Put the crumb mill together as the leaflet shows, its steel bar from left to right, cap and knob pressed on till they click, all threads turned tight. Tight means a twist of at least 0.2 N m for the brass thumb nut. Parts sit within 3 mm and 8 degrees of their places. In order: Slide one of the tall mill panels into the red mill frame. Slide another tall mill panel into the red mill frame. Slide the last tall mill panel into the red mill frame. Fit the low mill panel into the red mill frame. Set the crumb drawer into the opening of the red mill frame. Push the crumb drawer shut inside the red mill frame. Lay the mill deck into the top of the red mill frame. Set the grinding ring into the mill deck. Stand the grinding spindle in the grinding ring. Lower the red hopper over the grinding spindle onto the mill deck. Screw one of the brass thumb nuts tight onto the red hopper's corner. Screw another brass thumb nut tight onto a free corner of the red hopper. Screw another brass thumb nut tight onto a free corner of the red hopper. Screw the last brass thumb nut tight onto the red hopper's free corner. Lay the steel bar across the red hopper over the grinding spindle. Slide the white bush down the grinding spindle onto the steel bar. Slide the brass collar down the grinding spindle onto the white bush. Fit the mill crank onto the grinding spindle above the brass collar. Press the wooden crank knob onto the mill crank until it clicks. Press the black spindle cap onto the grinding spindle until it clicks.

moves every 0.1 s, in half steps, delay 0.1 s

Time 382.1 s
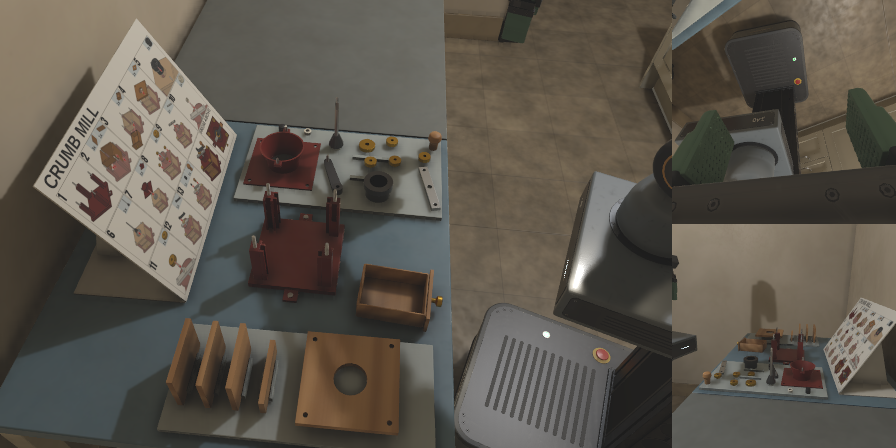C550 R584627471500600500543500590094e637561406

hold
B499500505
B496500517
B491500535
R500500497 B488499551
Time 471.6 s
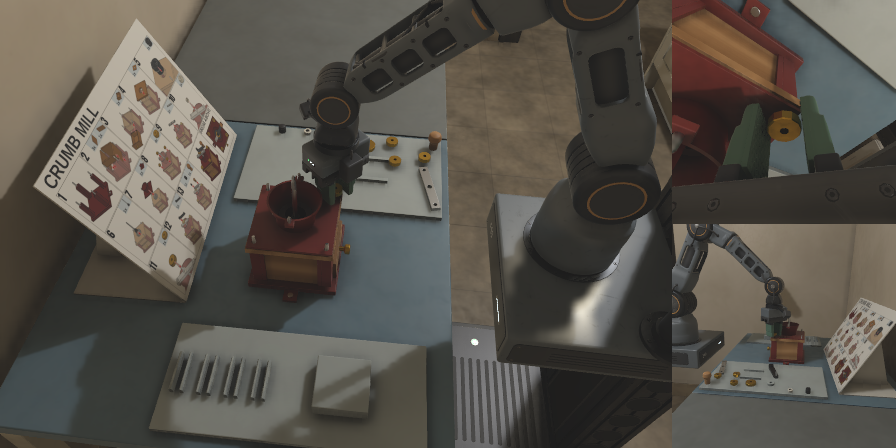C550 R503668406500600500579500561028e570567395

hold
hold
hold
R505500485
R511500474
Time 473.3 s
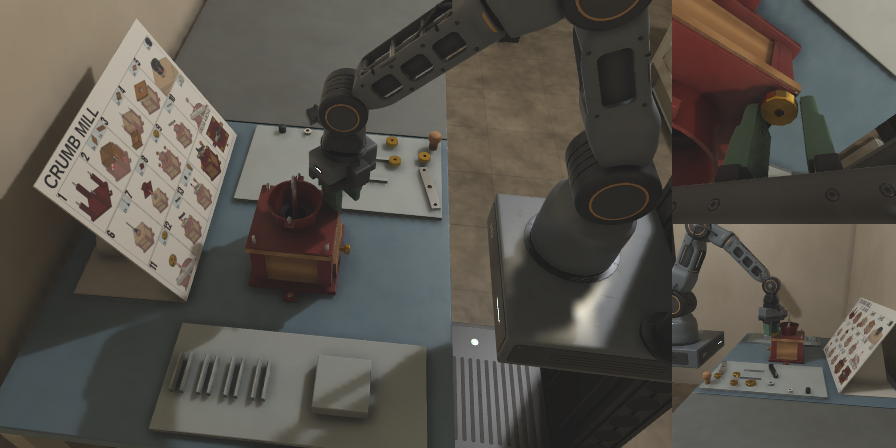C550 R505668404500600500579500561030e572567395

R467500535
R480500505
R509498468
R529500452
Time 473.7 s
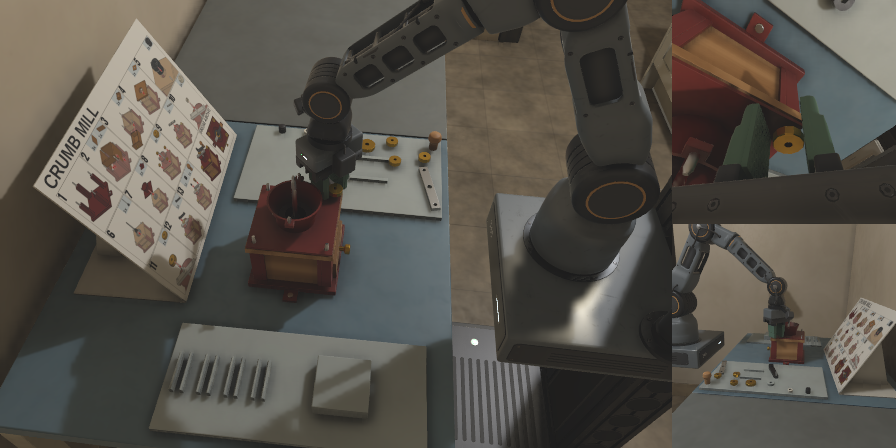C550 R500668409500600500579500561030e569568396

R531498466
R520500495
R493500531
R470500547
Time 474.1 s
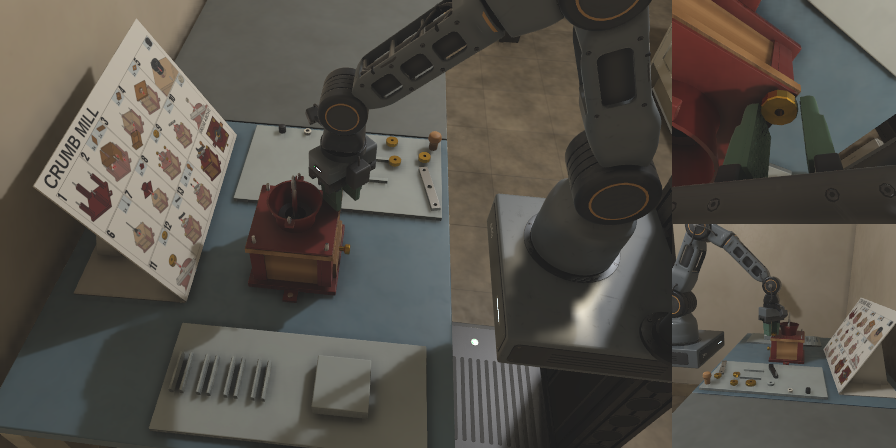C550 R505668404500600500579500561030e572567395

R469500534
R480500505
R507500469
R529500452
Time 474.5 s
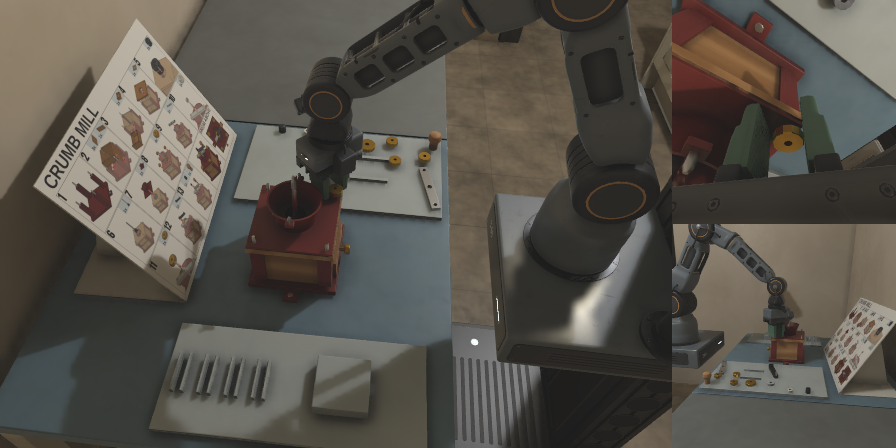C550 R501668408500600500579500561030e569568396

R533500468
R520500495
R492500529
R470498547
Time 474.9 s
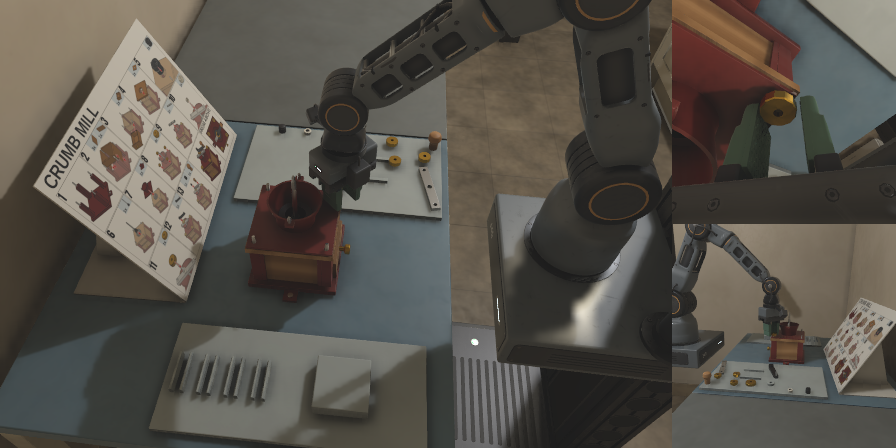C550 R505668404500600500579500561030e572567395

R469500534
R480500505
R507500469
R529500452
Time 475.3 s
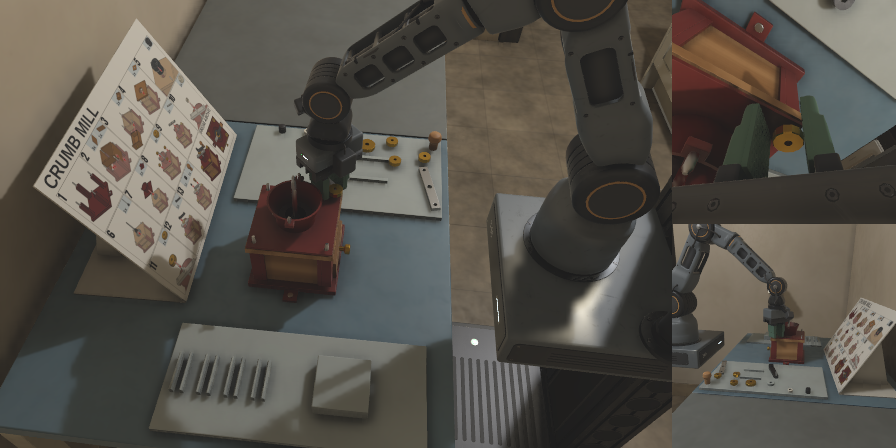C550 R500668409500600500579500561030e569568396

R533498468
R520498495
R493500528
R470500547
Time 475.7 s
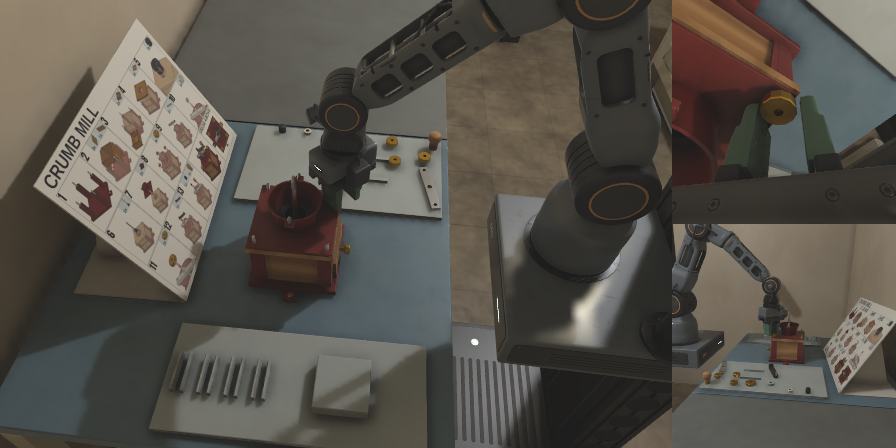C550 R504668405500600500579500561030e572567395

R467500535
R480500505
R509500468
R529500452
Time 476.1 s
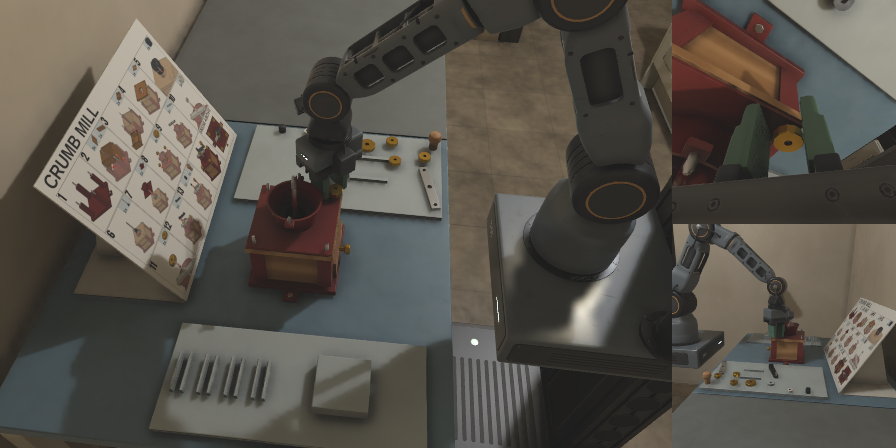C550 R500668409500600500579500561030e569568396

R533500468
R520500495
R493500528
R470498547
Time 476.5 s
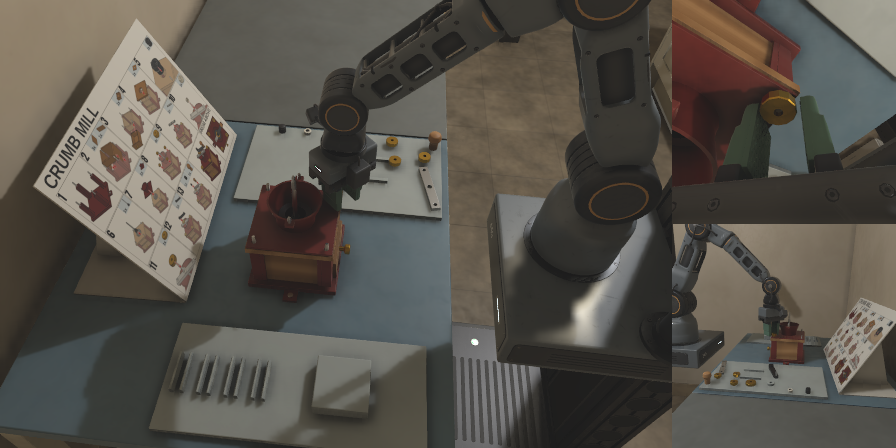C550 R505668404500600500579500561029e572567395

R467498535
R480500505
R509500468
R530500453
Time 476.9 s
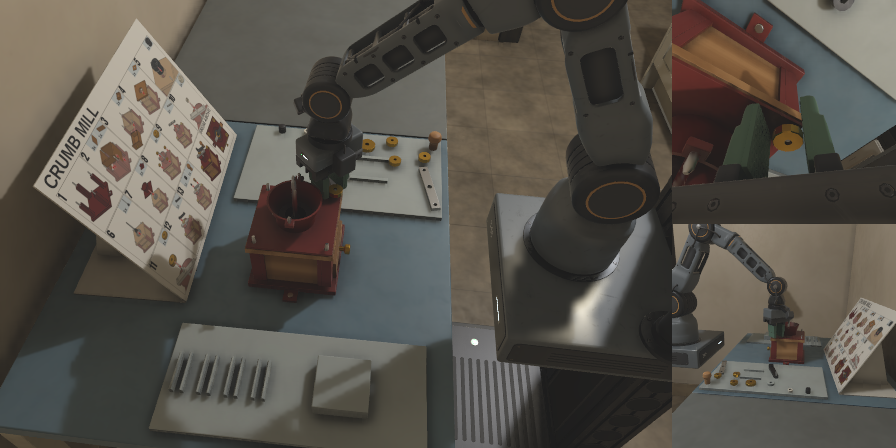C550 R500668409500600500579500561030e569568396

R531500466
R520500495
R493500531
R470498547
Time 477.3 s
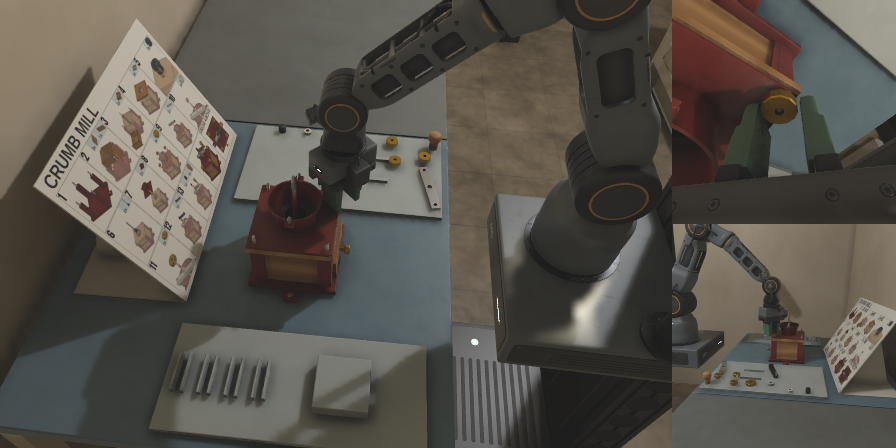C550 R505668405500600500579500561030e572567395

R467500532
R480500505
R508500471
R529500452
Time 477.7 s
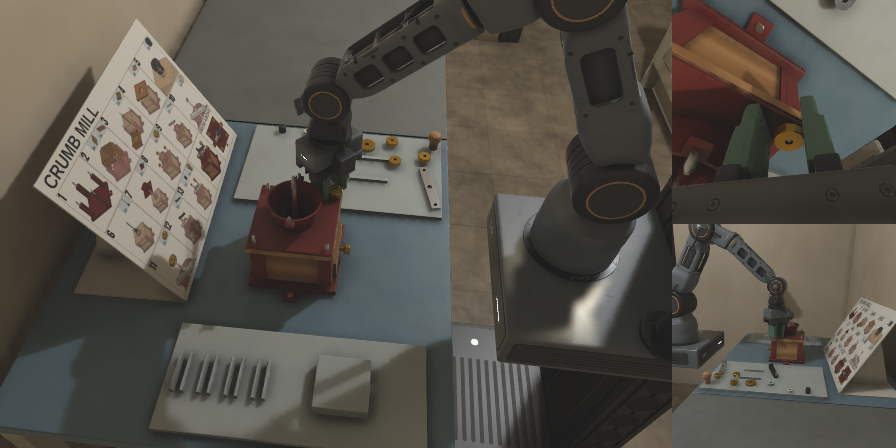C550 R500668409500600500579500561030e569568396

R531498466
R520498495
R494500529
R471500548
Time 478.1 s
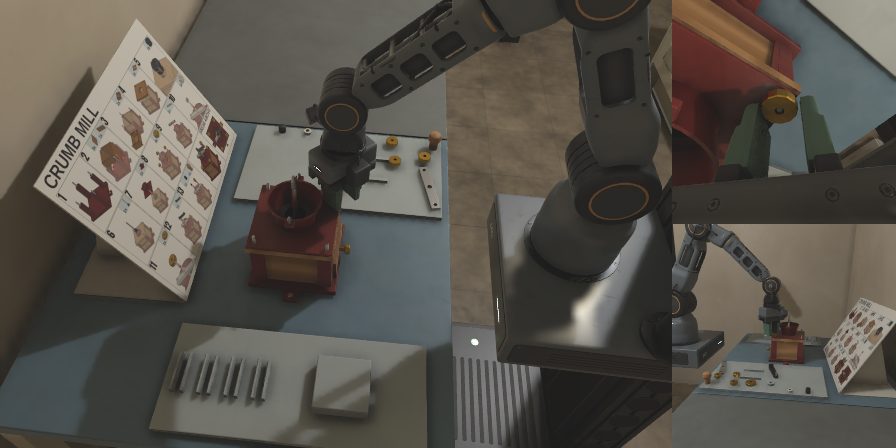C550 R505668404500600500579500561029e572567395

R466500534
R480500505
R507500469
R530500453
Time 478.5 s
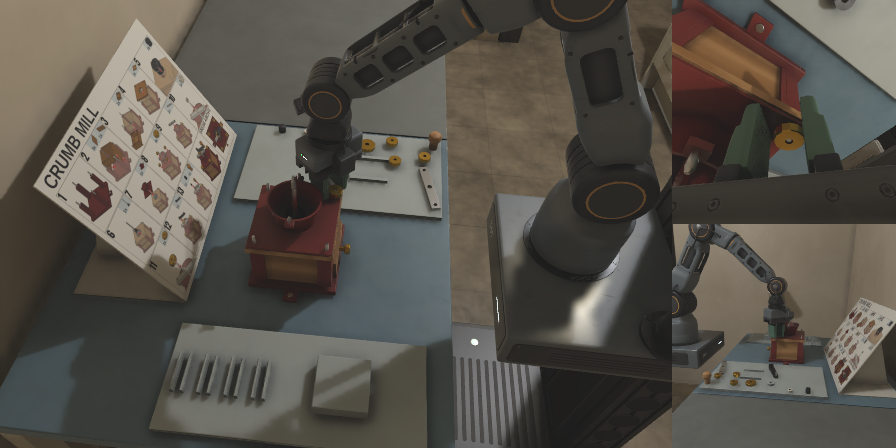C550 R500668409500600500579500561030e569568396

R531500466
R520500492
R499500514
R481500520
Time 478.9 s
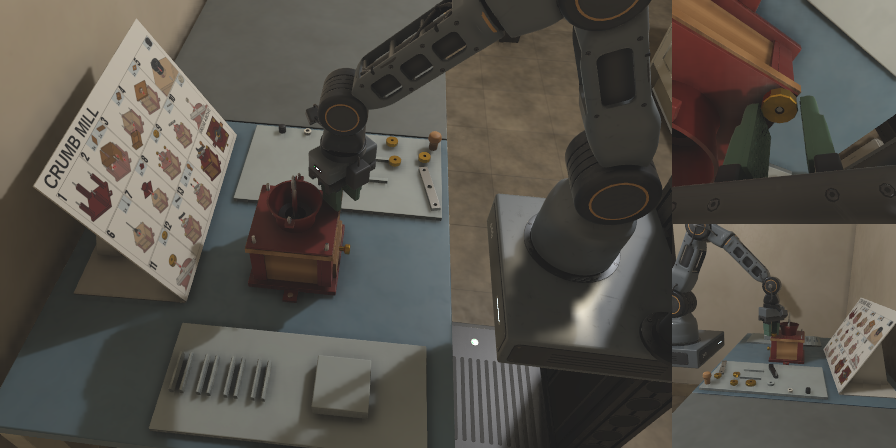C550 R505668404500600500579500561029e572566395

R482500516
hold
R500498500
hold
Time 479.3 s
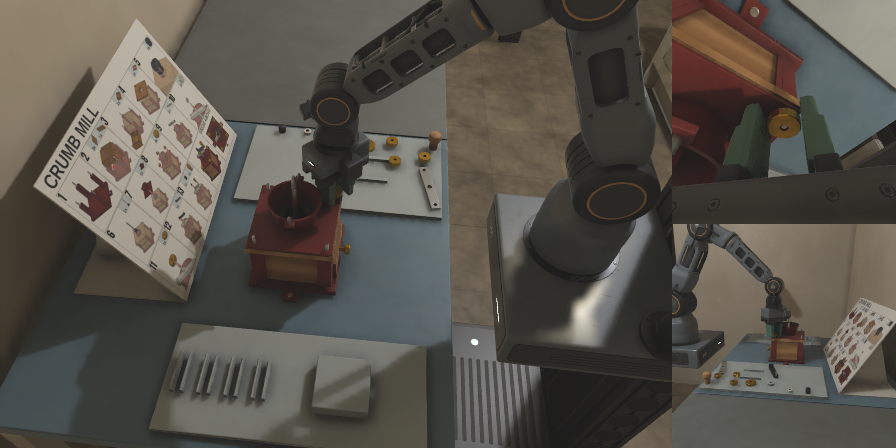C550 R503668407500600500579500561028e570567395

hold
hold
R500500500500464500500
R500500500500426500500
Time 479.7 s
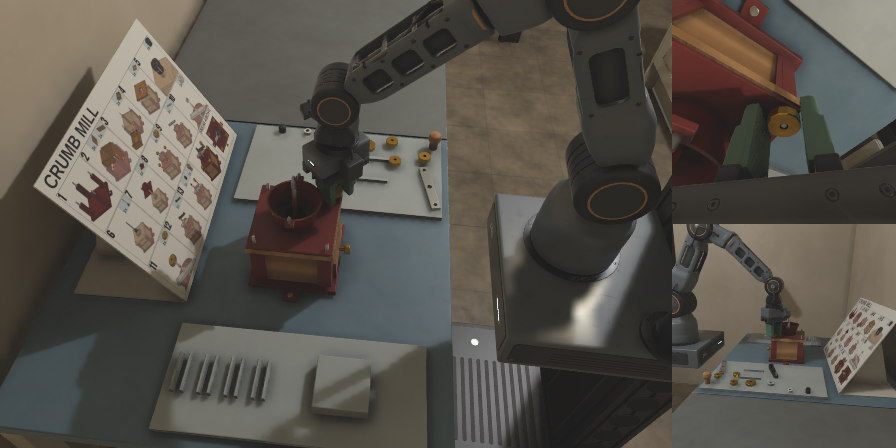C550 R503668407500600500573500569028e570567395

R500500500500412500500
R500500500500412500500
R500500500500412500500
R500500500500412500500
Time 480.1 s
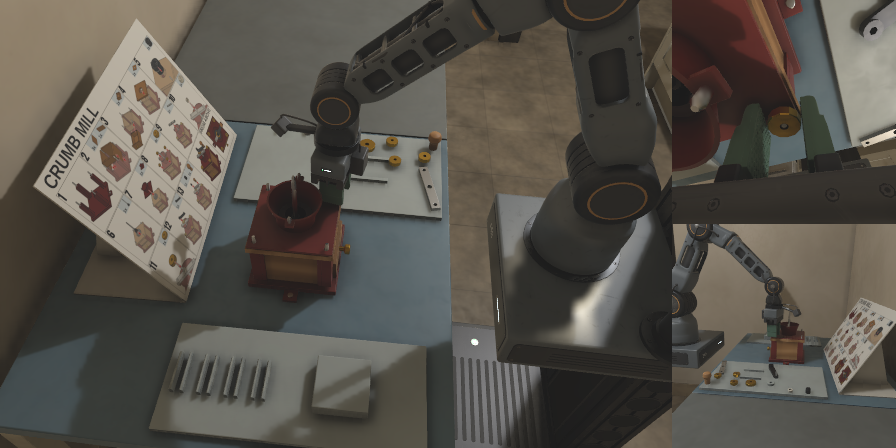C550 R503668407500600500515500599028e570567395

R500500500500412500500
R500500500500418500500
R500500500500450500500
R500500500500482500500
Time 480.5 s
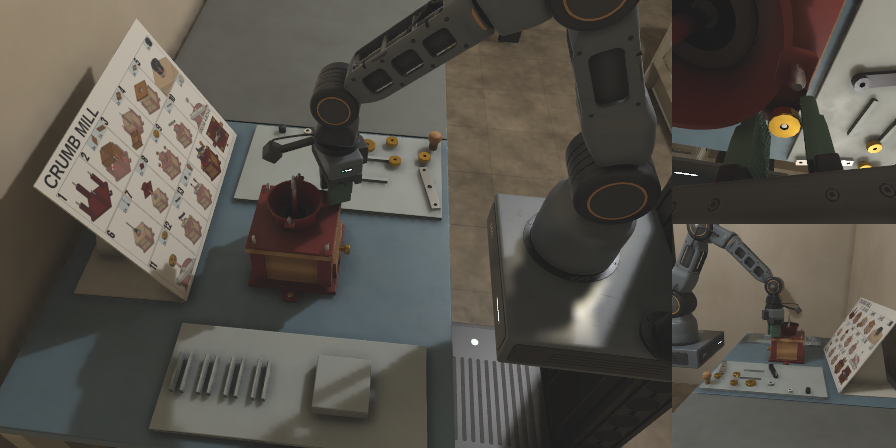C550 R503668407500600499461501592028e570567395

hold
R500500500500500500484
hold
hold
hold
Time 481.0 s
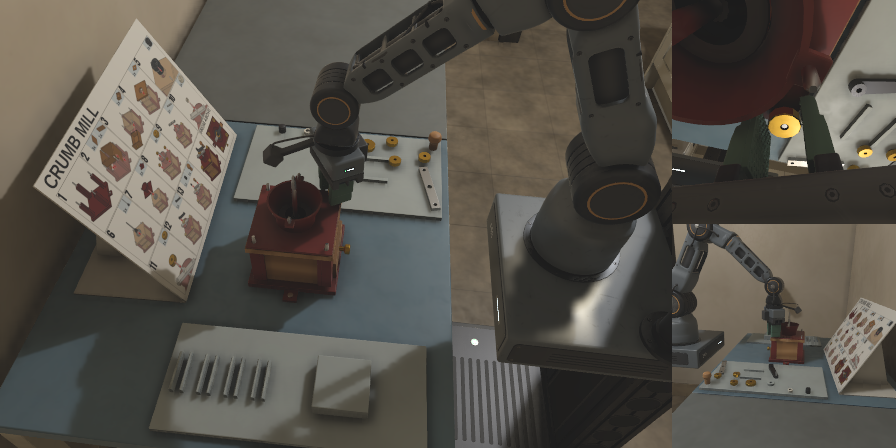C550 R503668407500600500460500592025e570567395

hold
hold
R500500500500508500500
R500500500500546500500
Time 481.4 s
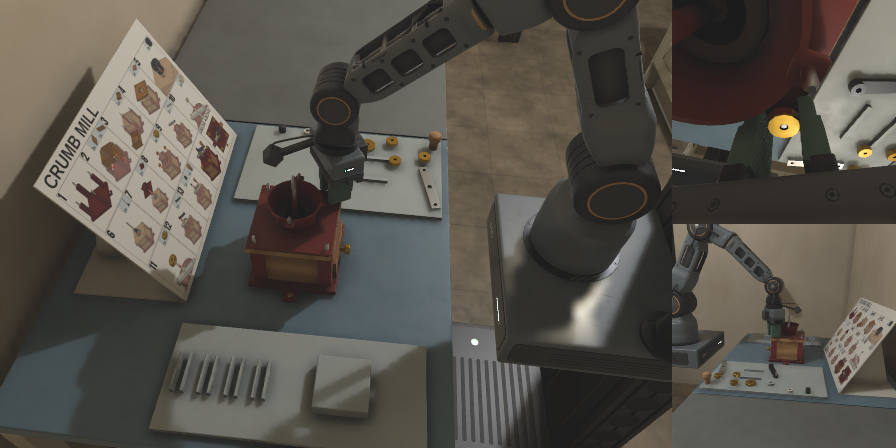C550 R503668407500600499462500593024e570567395

R500500500500586500500
R500500500500606500500
R500500500500610500500
R500500500500610500500
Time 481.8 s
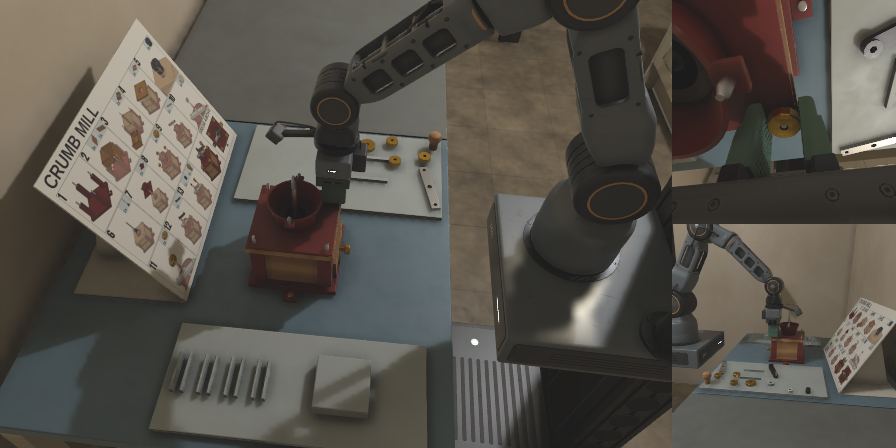C550 R503668407500600500532500595025e570567395

R500500500500610500500
R500500500500610500500
R500500500500612500500
R500500500500612500500
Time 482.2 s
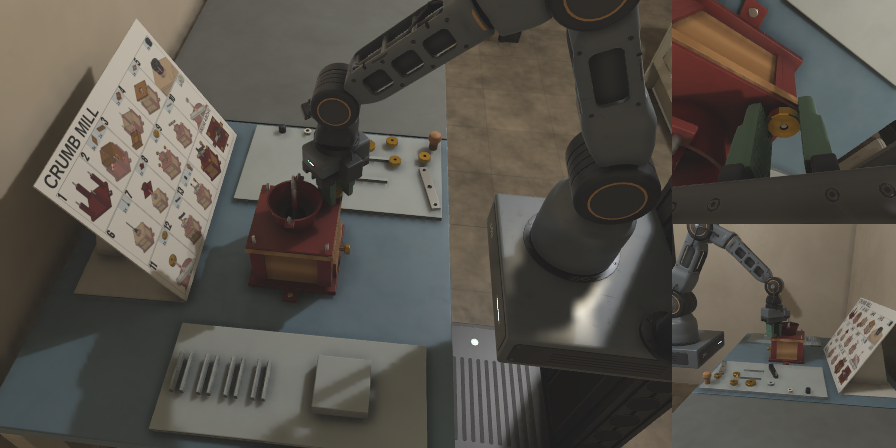C550 R503668407500600500591500542026e570567395

R500500500500604500500
R500500500500566500500
hold
hold
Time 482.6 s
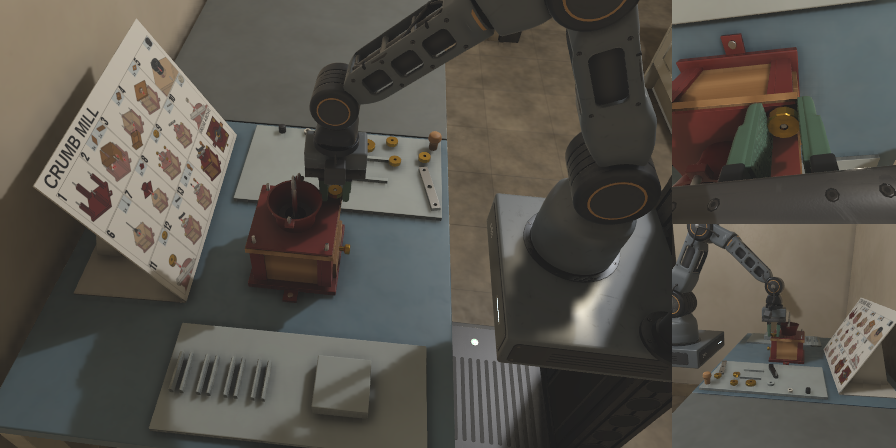C550 R503668407500600500600500494024e570567395

hold
R500498500500530500500
R500498500499556501500
R500500500499542501500
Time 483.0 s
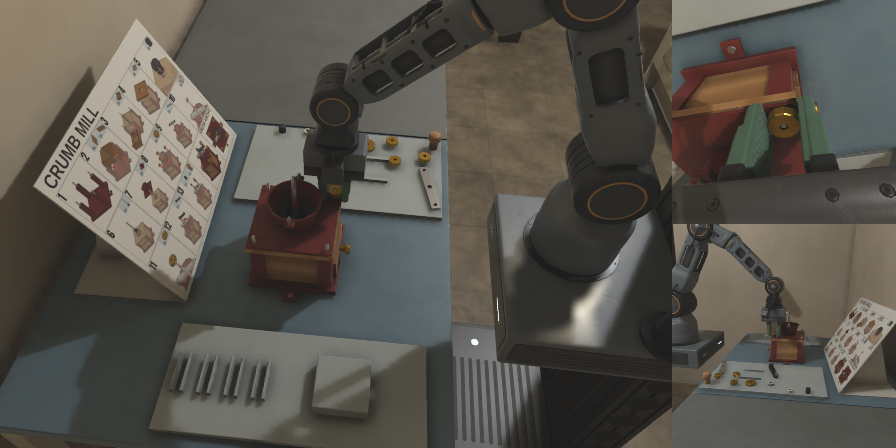C550 R503668407500600500597500475025e570567395

R500500500500516500500
hold
hold
R500500500500500500510
R500500500500500500506
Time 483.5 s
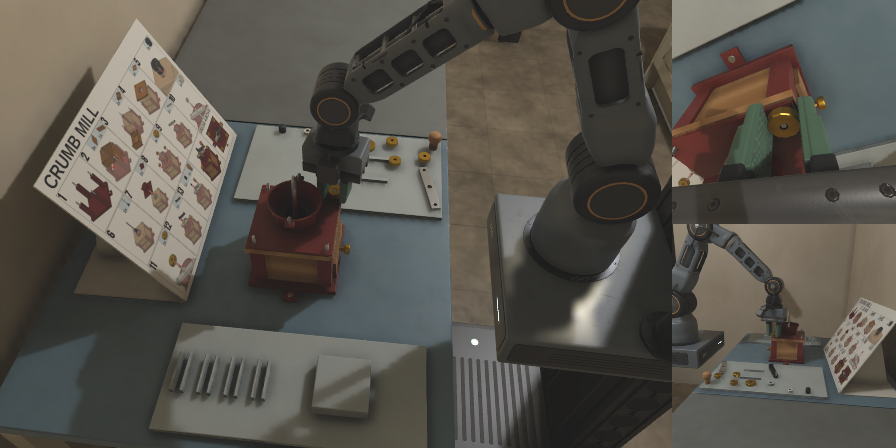C550 R503668407500600500595500468025e570567395

hold
hold
R500496500
R500482500
